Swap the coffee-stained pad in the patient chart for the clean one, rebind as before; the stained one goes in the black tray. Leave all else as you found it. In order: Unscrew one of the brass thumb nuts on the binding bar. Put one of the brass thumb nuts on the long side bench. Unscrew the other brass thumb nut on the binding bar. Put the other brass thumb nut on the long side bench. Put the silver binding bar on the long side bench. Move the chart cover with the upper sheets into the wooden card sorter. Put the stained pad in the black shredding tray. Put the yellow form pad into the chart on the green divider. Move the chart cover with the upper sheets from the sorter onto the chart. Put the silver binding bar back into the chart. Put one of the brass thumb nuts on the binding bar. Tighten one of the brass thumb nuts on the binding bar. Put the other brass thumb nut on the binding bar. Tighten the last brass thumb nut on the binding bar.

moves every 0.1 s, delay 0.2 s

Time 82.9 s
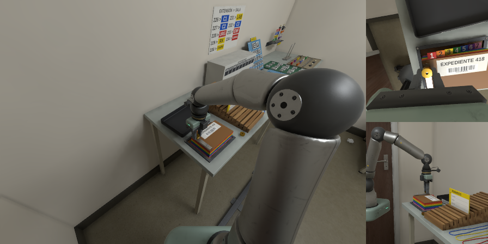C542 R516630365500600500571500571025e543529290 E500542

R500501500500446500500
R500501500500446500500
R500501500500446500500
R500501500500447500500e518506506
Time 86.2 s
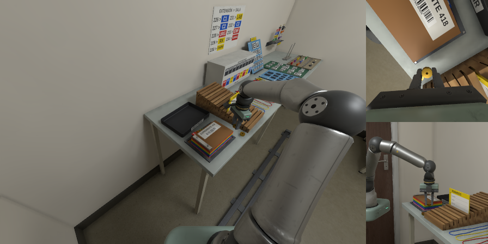C542 R573637389500600499478501597025e574545304 E500542

R501517501500504500500
R500508500
R500502500500500500517
hold
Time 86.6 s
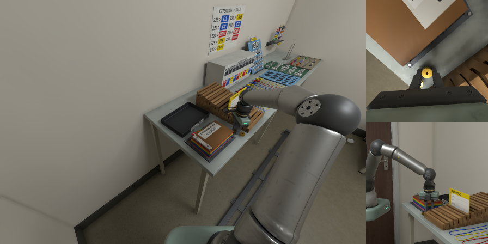C542 R576647390500600500488500599025e577549308 E500542

hold
hold
R500500500
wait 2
R500494500
R500487500500501500500
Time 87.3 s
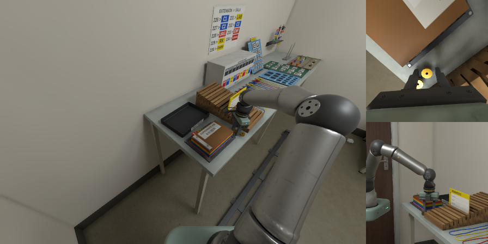C542 R576647390500600500488500599042e577550308 E500542

R499481499500503500500
R497476498500507500494
R490469495500512500500
R482465491500515500500
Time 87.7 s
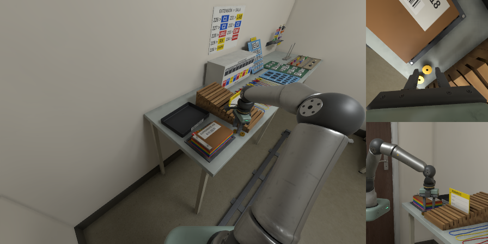C542 R575640389500600500492500600040e576548306 E500542

R472469486500517500500
R465475482500518500500
R460481479500518500500
R457487477500518500500
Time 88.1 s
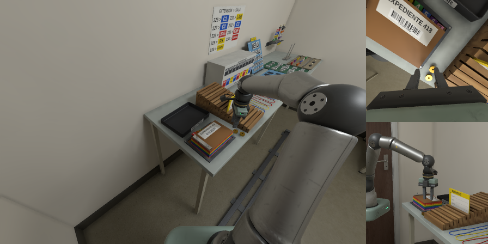C542 R568628386500600500512500599036e568540300 E500542

R455493475499518500500
R454497474499517500500
R455501475500517501500
R457505474500517501500
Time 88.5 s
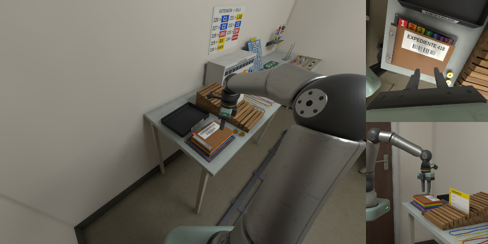C542 R546621374501600500543500590036e555531291 E500542

R461508475500517500500
R466510478499517500500
R477509484499514500500
R487507490500509500500
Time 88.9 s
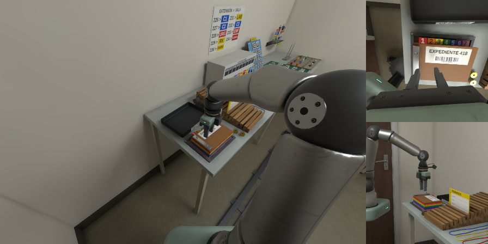C542 R527624363501600500565499576036e545527283 E500542

R494503495500505501500
hold
hold
hold
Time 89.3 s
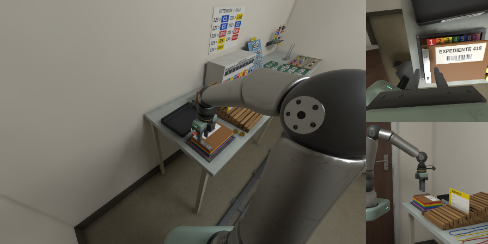C542 R522626359500600500574500567036e542526281 E500542

hold
R500507500
R500513500
R500516500
R500516499500499499500
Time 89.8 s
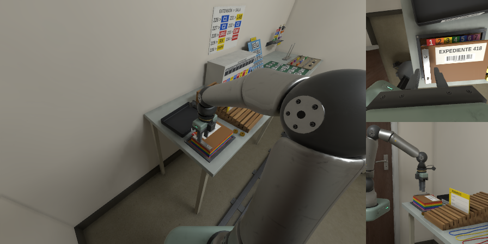C542 R522627359500600500574500567036e543526282 E500542

R500510500
R500503500
hold
R500500500501500500464
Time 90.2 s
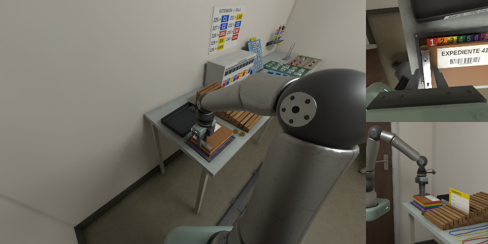C542 R522634359501600499573500568036e544527285 E500542

hold
hold
hold
hold
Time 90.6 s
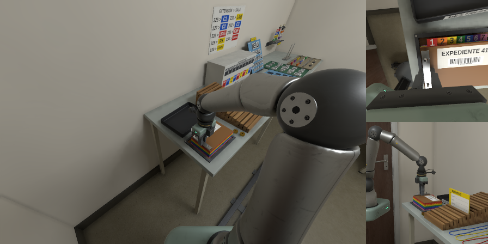C542 R522634359501600500573499568017e544527285 E500542

hold
R500494500
R500487500
R500483500
R501483501
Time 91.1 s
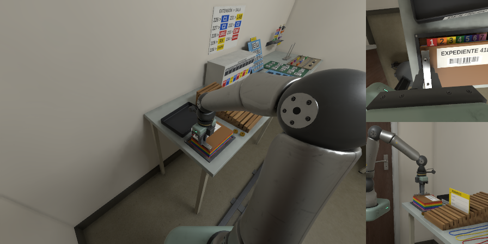C542 R522633359501600500573499568017e543527284 E500542

R506486505
R512491512e509503506
R520493522
R529494531
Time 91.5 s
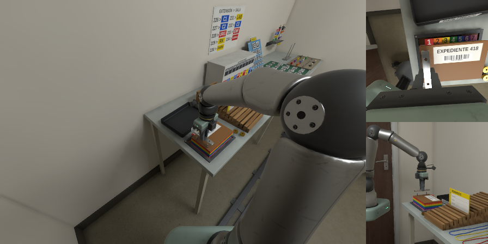C542 R524625361501600501573499568017e542526281 E500542

R533497536
R534500538500500500500
R534503539
R534506539
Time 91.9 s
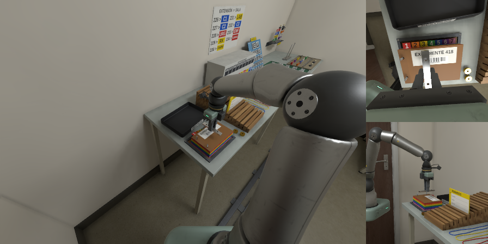C542 R537623374500600500573500568017e550530290 E500542

R534511539
R532517538
R529525534
R525531529
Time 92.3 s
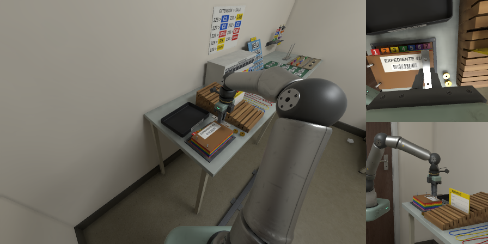C542 R552627392500600500573500568017e559539304 E500542

R518533521
R511532513
R504525506
R501518502
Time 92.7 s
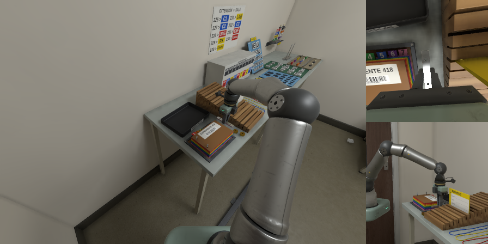C542 R562639402500600500573500568017e565551317 E500542

R500510500
R500503500500500500519
R500500500
hold
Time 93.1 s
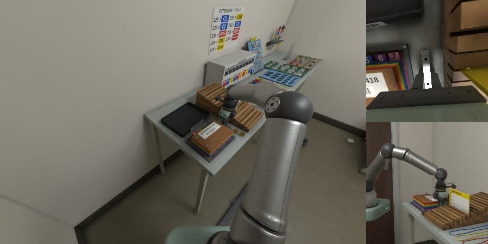C542 R563647404500600500573500568017e566554320 E500542

hold
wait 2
R500494500500501500500
R499487500500502500500
R497481500500508500500
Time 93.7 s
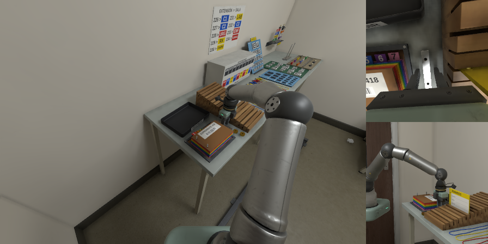C542 R563647404500600500573500568036e566555320 E500542

R495479501500514500500
R492479501500517500500
R489480501500518500464
R485483500500518500500
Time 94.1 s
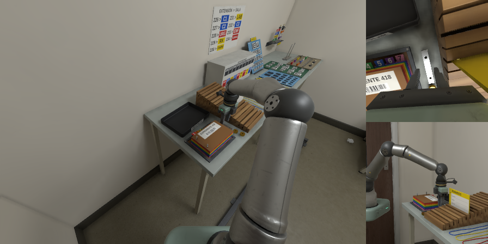C542 R561639404500600500583500556036e563552319 E500542

R482487500500518500500
R479489499500518500500e490495498
R478492498500518500500
R477494497500518500500
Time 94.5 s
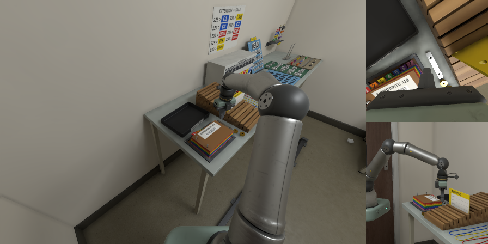C542 R554632404501600500595499530000e558549317 E500542

R475496496500518500500
R474499495500518500500
R475501494500518500500
R474502493500518501500
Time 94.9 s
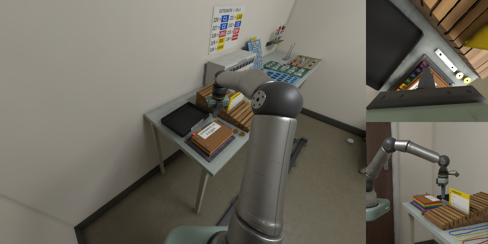C542 R543629403501600500600499502000e552546316 E500542

R475504492500519501500
R476506492500519500500
R477507490500518500500
R479508489500518500500
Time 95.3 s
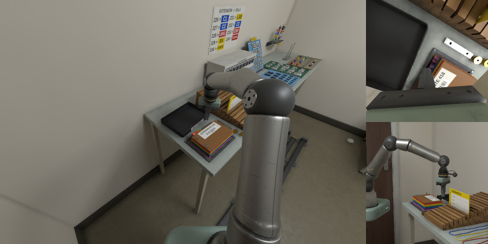C542 R532631400500600500596500474000e546544315 E500542

R482508488500518500500
R484509488500518500500
R487511486500518500500
R491512485500518500500
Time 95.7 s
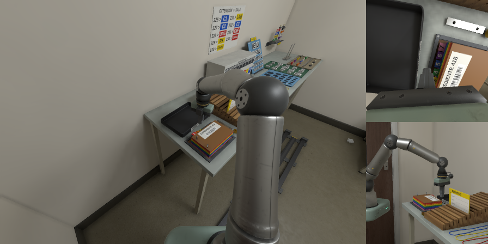C542 R523634395500600500585500448000e540542313 E500542

R494510486500516500500
R497506491500510500500
R498503496500504500500
hold
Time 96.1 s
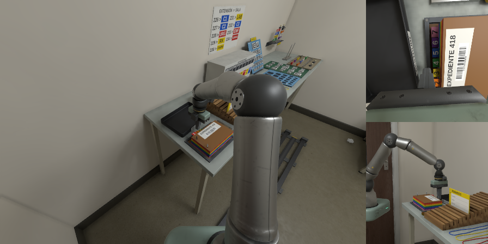C542 R519639389500600500569500428000e537539310 E500542

hold
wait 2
R503500497
R505499495
R506499494500501501500
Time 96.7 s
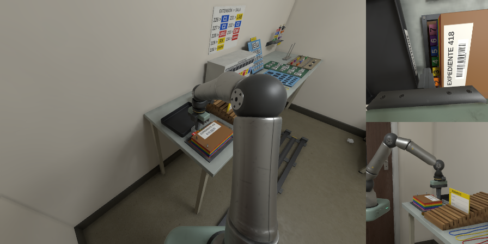C542 R519639388501600500568500427000e536539310 E500542

R506499494
R505499495
R504500495
R504500495
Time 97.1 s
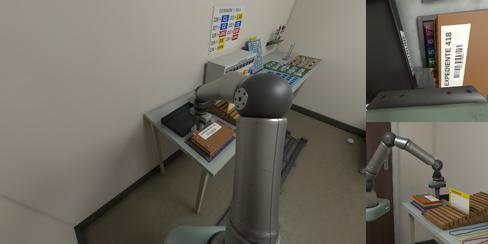C542 R521639386499600501567501426000e537538307 E500542

hold
hold
R501497498
R499494502499500499500
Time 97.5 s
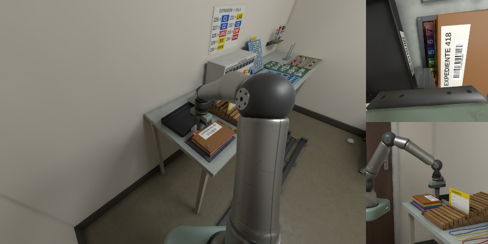C542 R521639386499600502567502426000e538537307 E500542

R500490505504501497500
R504486506510501496500
R508485506515501495500
R513486505517501495500
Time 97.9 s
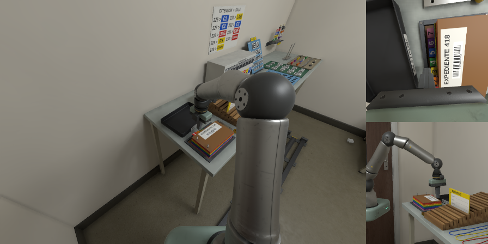C542 R521636388502600506567503426000e537537306 E500542

R516486504518500495500
R518487503518499496500
R521488501518499497500
R525489499518499497534
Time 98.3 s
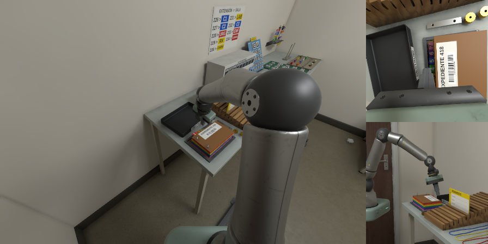C542 R528629390509594532567518428000e535531295 E500542

R527490497518498498500
R529492496518497500500
R532494493518496501500
R533496492517495502500
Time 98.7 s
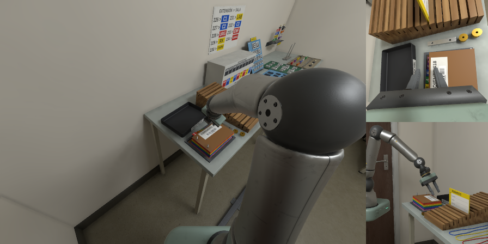C542 R539625389511582557570535437034e535526283 E500542

R529498492514495504500
R525499493510496504500
R521500492509496504500
R524502491509495506500
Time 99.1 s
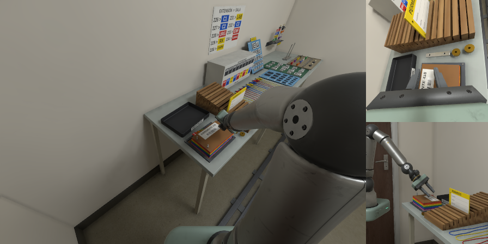C542 R551623386504567574572549451034e539524275 E500542

R529505489510493510500
R528507487509492513500
R522508486506491514500
R516508488504491515500
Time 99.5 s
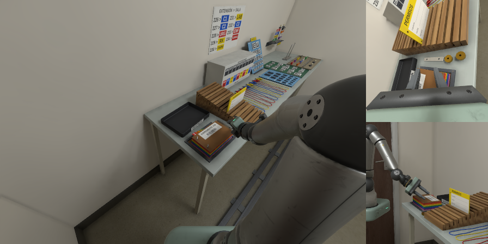C542 R564625381488554583568565467034e545525276 E500542

R512508490502492516500
R508508491500493516500
R504509492498493515500
R500508493497492515500
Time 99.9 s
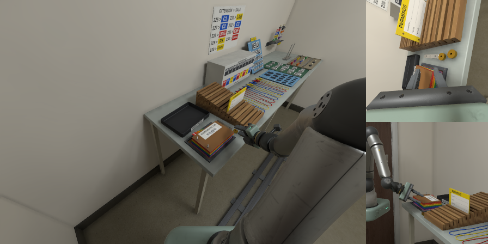C542 R570628376466545583554581478034e557529283 E500542

R497508494497493516500
R495507495496493516500
R492506497496493515500
R492505498497495513500e517511508
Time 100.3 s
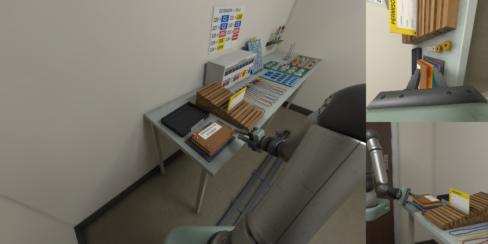C542 R570632373447538576535591479034e566534289 E500542

R494503499497497509500
R498502499498498505500
hold
R500500500
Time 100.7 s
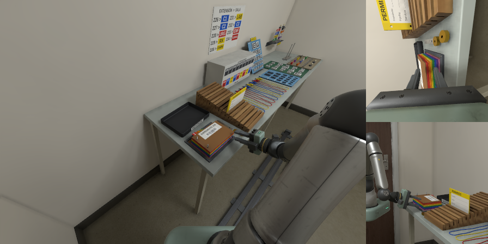C542 R567634372436531570521595477034e573538293 E500542

hold
hold
R498501503
R494503507501500499500
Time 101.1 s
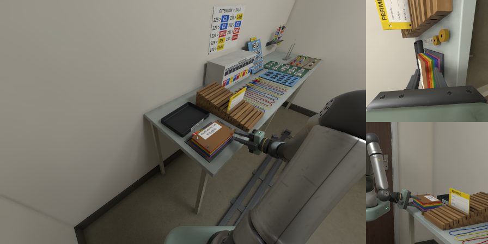C542 R567634372436531570520595477034e574539294 E500542

R491504509
R491503508
R494501506
R497500504
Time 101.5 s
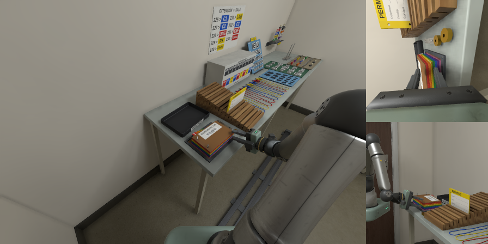C542 R564635375436531570521595478034e574540295 E500542

R498499502
R499497501
R499493501
R499490502501499500500
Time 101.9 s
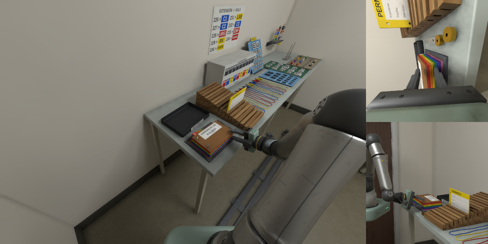C542 R563635376436531570521595477034e573540296 E500542

R497490501502499501500
R496492501502500502500
R492495500503500503500
R487498499505500505500
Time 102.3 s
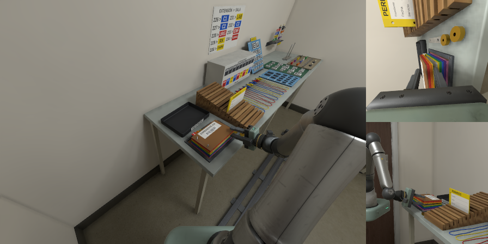C542 R562631377435529570520596479034e571538295 E500542

R484499497505500505500
R482500494504500504500
R481500492503500503500
R481500491502500502500
